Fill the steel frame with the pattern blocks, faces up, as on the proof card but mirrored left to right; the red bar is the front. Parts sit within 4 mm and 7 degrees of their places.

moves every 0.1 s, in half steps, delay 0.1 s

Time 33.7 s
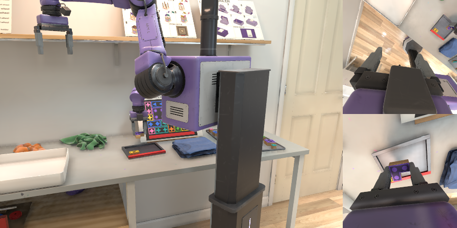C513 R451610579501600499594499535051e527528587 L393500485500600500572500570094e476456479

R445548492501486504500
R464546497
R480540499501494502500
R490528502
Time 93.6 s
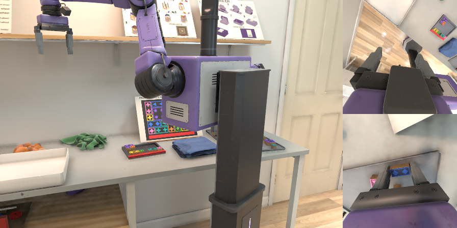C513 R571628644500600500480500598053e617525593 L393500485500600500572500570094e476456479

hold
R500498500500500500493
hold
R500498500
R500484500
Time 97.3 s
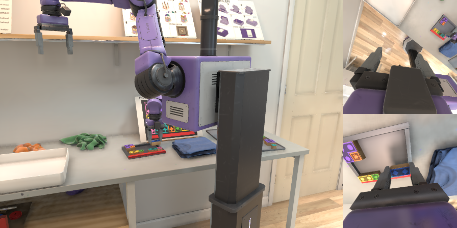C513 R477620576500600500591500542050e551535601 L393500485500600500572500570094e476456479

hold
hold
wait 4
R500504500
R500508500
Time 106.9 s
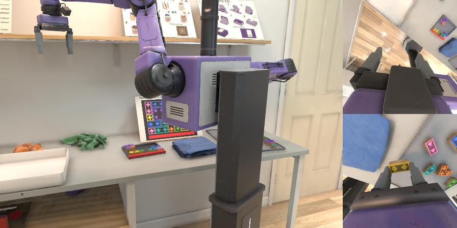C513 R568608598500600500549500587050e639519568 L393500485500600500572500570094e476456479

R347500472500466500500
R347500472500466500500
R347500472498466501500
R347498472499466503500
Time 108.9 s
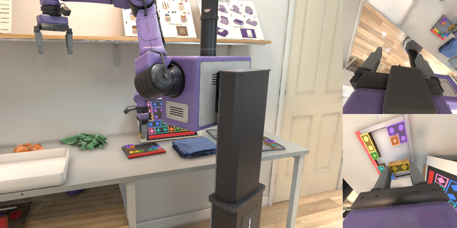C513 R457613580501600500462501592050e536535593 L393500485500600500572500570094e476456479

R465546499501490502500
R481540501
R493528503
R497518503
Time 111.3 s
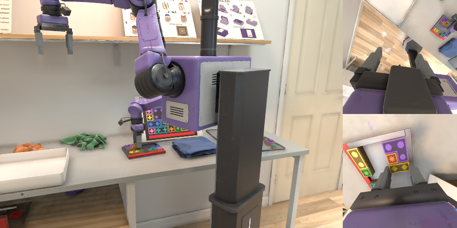C513 R451627581500600500459500591050e530542586 L393500485500600500572500570094e476456479

hold
hold
R500500500500500500510
R500500500500500500508
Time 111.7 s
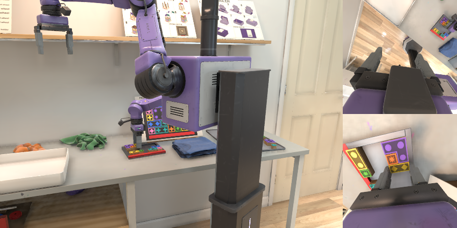C513 R451627581500600500459500591060e530543586 L393500485500600500572500570094e476456479

hold
hold
R500498500
R500484500
R503468501
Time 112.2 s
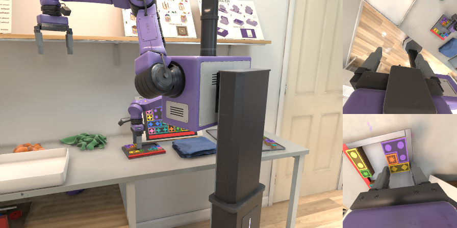C513 R451627581500600500459500591058e530542586 L393500485500600500572500570094e476456479

R521452509500504500500
R542444518500510500500
R575442533500518500500e577468564
R601446544500522500500e603472571
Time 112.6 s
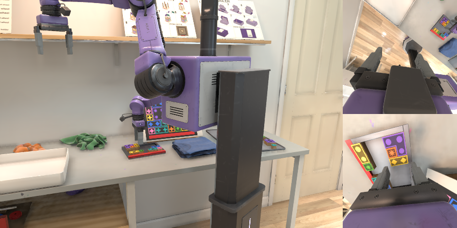C513 R456619583500600500462500593058e536538592 L393500485500600500572500570094e476456479

R625456554500526500500
R636468560499528498500
R643480562499530498500
R643490562499530498500
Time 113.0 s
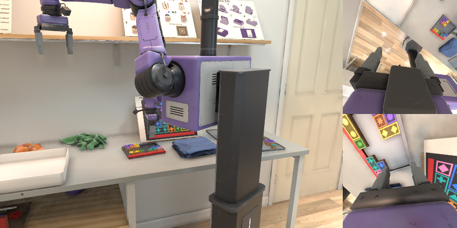C513 R476613591499600500476499597058e556534602 L393500486500600500572500570094e476456479

R645496561499530498500
R645500561499530498500
R647500562499530498500
R647502562499530498500
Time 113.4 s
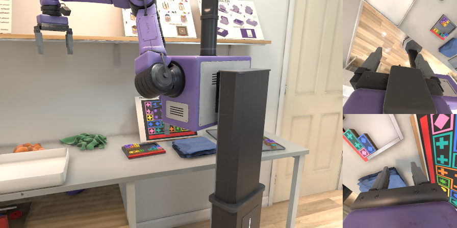C513 R498613600499600501491499600058e578531605 L393500485500600500572500570094e476456479

R645500563499530498500
R645502561499530498500
R645500561499530498500
R645502561499530498500
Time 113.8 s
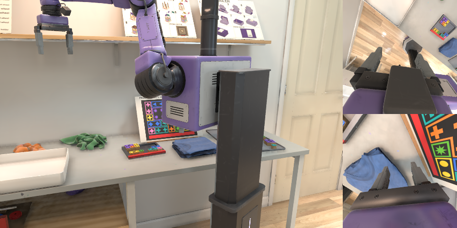C513 R520613609500600500507500600058e599528602 L393500485500600500572500570094e476456479

R644500564500530500500
R645500561499530498500
R643500562500530500500
R643500562499530498500
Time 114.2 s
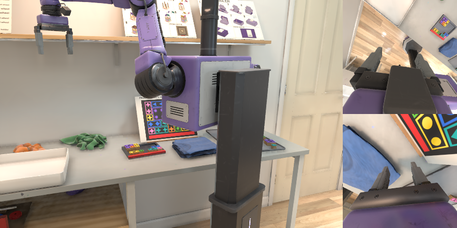C513 R543613619500600500523500597058e616525593 L393500485500600500572500570094e476456479

R643500562500530500500
R643500562499530498500
R645500561500530500500
R643500562500528500500e550484452
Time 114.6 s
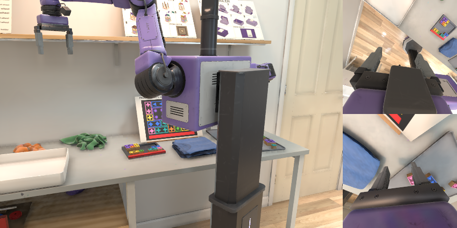C513 R565613628500600500539500592058e627523584 L393500485500600500572500570094e476456479

R643500562502528499500e541484456
R643500562499528498500e531486464
R643500562501530497500e525492471
R643500562499530498500e519496477
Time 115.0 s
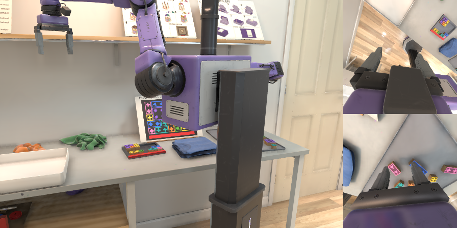C513 R587613637500600500552500585058e633521577 L393500485500600500572500570094e476456479

R638504559500530500500e512498487
R630510556500528500500e505500496
R614518547502526499500e496502506
R596526541502522499500
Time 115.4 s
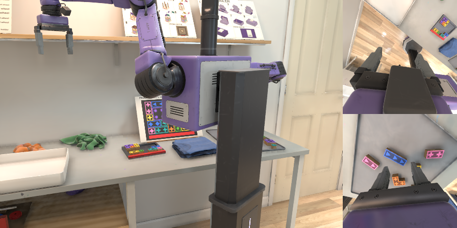C513 R608614646499600499565501576058e634521576 L393500485500600500572500570094e476456479

R573532531502518499500
R553534524502512499500
R534532515502508499500
R521526509
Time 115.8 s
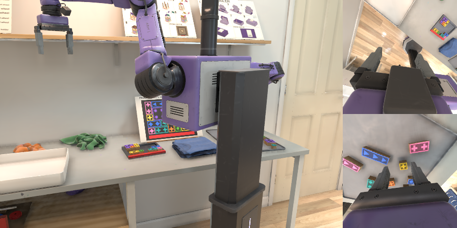C513 R618619650499600500571500571058e632522579 L393500486500600500572500570094e476456479

R510518504
R503512501
hold
hold
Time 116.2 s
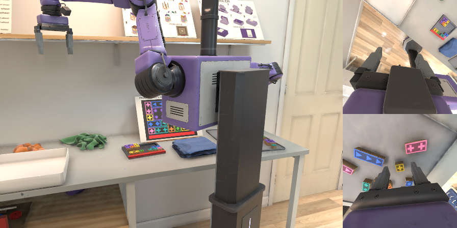C513 R619622651500600500571500570058e631522580 L393500485500600500572500570094e476456479

hold
R500500500
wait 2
R501502497500500500476
R500508496
R500518496
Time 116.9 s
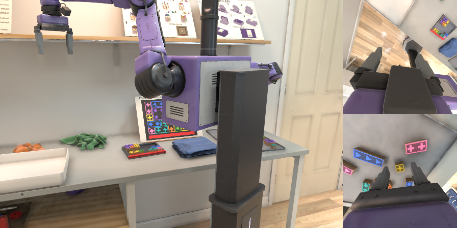C513 R619622651500600501571500570047e631522580 L393500485500600500572500570094e476456479

R501528497
R500530500
R500526500
R500516500
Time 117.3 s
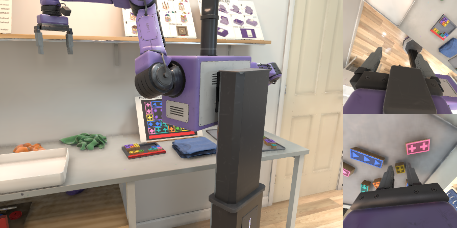C513 R619626650500600500571500570034e629523582 L393500485500600500572500570094e476456479

hold
R500502500
hold
hold
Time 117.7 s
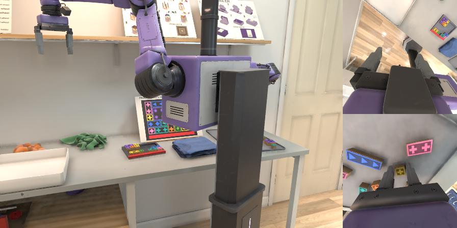C513 R619627650500600501571500570034e629524582 L393500485500600500572500570094e476456479

hold
R500500500500500500493
hold
R500500500500500500493
hold
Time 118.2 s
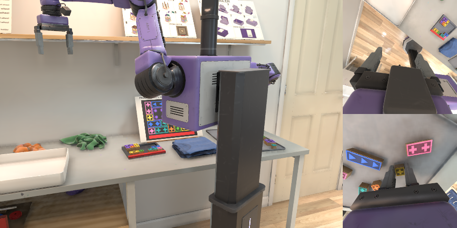C513 R619627650500600500571500570025e629524582 L393500485500600500572500570094e476456479

R500500500500500500493
hold
R500490500
R500474500
R492452497
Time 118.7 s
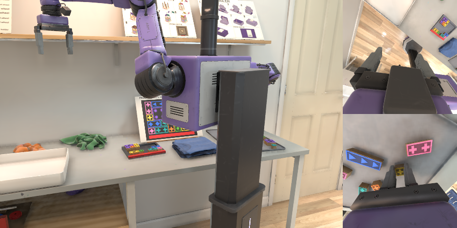C513 R619627650500600500572500570024e629523582 L393500486500600500572500570094e476456479

R481430490500502500500
R461420479499504498500
R435418466497506499500
R409430454497508499500
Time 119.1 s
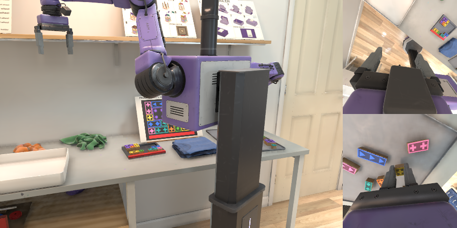C513 R616617649500600501572499569024e634521576 L393500486500600500572500570094e476456479

R388446445498508501500
R375466440500508500500
R369480436500508500500e496496501
R366490435500508500500e488498513
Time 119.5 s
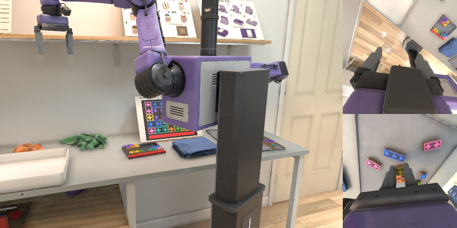C513 R602609642500600500575500566024e636520573 L393500485500600500572500570094e476456479

R368496434498508501500e481500523
R368498434498508501500e478506532
R368500434498508501500e470508538
R368500434498508501500
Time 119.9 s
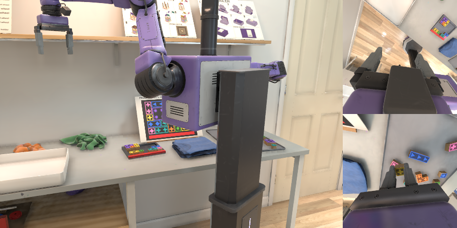C513 R579608631501600500578499563024e633521577 L393500485500600500572500570094e476456479

R368500434501510502500
R368500434501510502500
R366500435501508502500
R366500435500508500500
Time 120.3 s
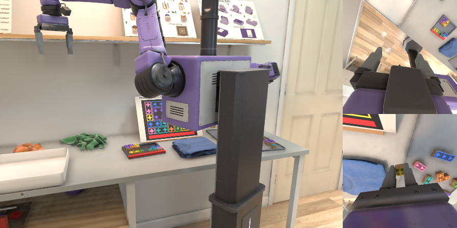C513 R561608623500600500581500559024e628522583 L393500485500600500572500570094e476456479

R369500436498508501500
R369500436500508500500
R369498436500508500500e406520557
R368498434500508500500e394528553
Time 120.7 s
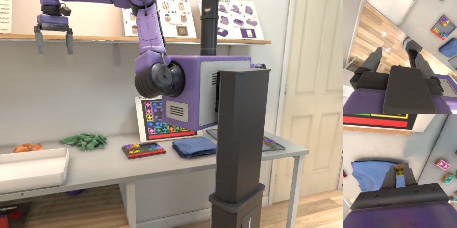C513 R537608612501600500584500555024e612525596 L393500486500600500572500570094e476456479

R368498434501510502500e387526547
R368500434499510503500e383524540
R368500434499508503500e378520533
R368500434501508502500e372522525
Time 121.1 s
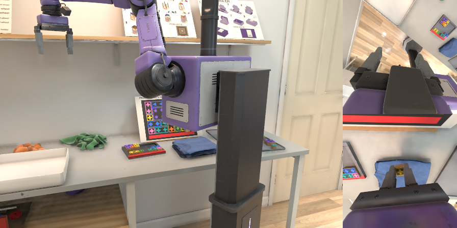C513 R517608602500600500586499551024e594529603 L393500485500600500572500570094e476456479

R368500434500508500500e368524516
R372502437500508500500
R377508439500508500500
R390518445501508502500
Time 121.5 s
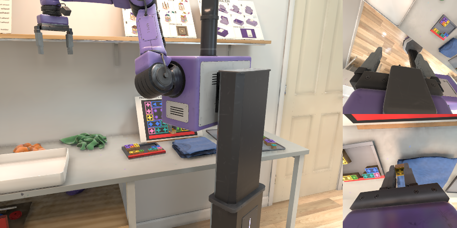C513 R496608593501600500588499547024e574532605 L393500485500600500572500570094e476456479

R404530452501508502500
R422540462
R441546472499504503500
R462546481
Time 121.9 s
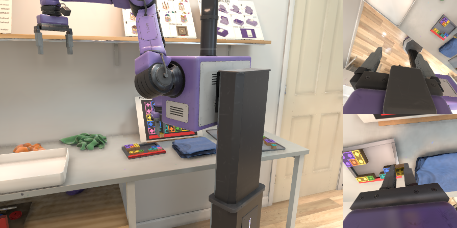C513 R481613585501600500590499543024e559537602 L393500485500600500572500570094e476456479

R478542487501502502500
R489534494
R495522498
hold
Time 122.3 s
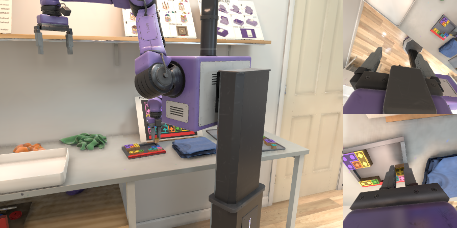C513 R477619583500600500591500542024e556540601 L393500485500600500572500570094e476456479

R500506500
R500502500
hold
hold
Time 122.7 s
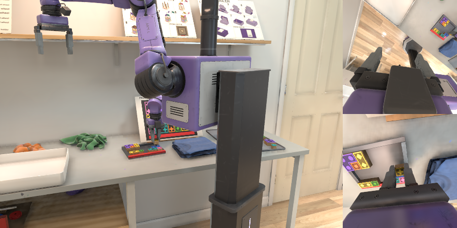C513 R477620583500600500591500542024e555540601 L393500485500600500572500570094e476456479

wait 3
R500502500
R500506500
R500512500
R500516500
R499516498
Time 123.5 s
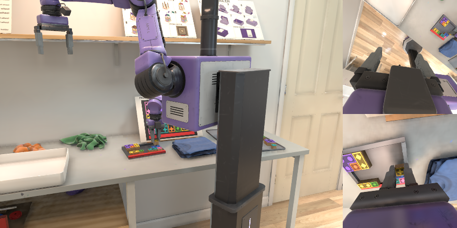C513 R477622584500600500591500542024e555541600 L393500485500600500572500570094e476456479

R501514497
R501516497
R501518497
R502520499
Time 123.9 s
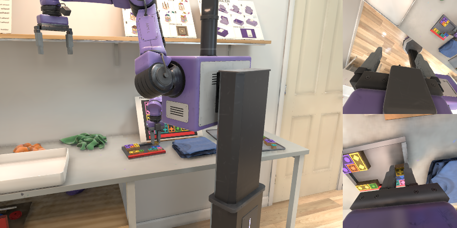C513 R477624583500600500591500542024e555542600 L393500485500600500572500570094e476456479

R503518501
R503514501
R503510501
hold
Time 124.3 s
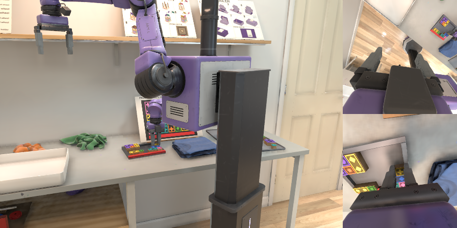C513 R477627583500600500591500542024e555543599 L393500485500600500572500570094e476456479

hold
hold
hold
R500500500500500500510
hold
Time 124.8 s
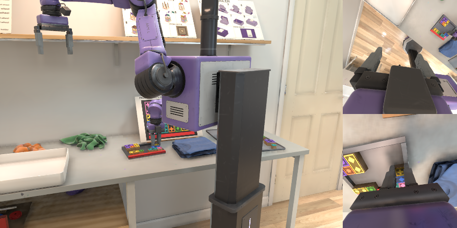C513 R477627583500600500591500542034e555543599 L393500485500600500572500570094e476456479

hold
hold
R500492500
R500478500
R510460504500504500500
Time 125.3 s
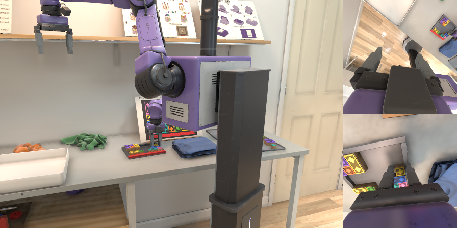C513 R477626583500600500591500542034e555543600 L393500485500600500572500570094e476456479

R529448512500508500500
R555442525500516500500
R586444539500522500500
R609450552500528500500
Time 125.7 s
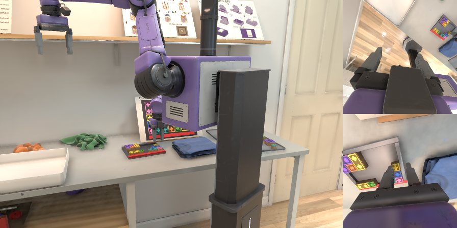C513 R484618586499600501593500536034e563538603 L393500485500600500572500570094e476456479

R627462559497530499500e635474515
R634476565497532499500
R637486568499532498500
R638494570499532498500
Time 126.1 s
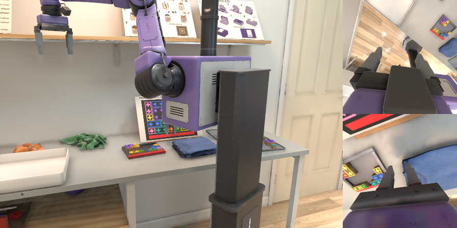C513 R504613595499600500598501521034e584534604 L393500485500600500572500570094e476456479

R638498570499532498500
R638500570499532498500
R636500571499532498500
R635500574499532498500
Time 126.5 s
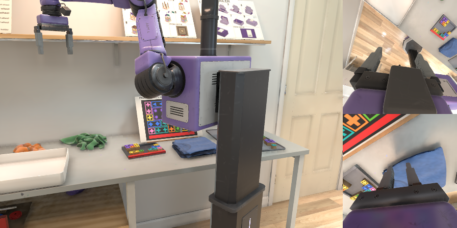C513 R525613606500600500600500504034e604530599 L393500485500600500572500570094e476456479

R633500574500532500500
R632500577502532499500
R632500577502532499500
R630500578499532498500
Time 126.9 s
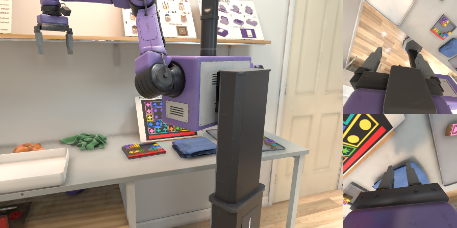C513 R546613618499600500599501486034e619525591 L393500485500600500572500570094e476456479

R630500578499532498500
R629500580500532500500
R629500582500530500500
R628500583500530500500
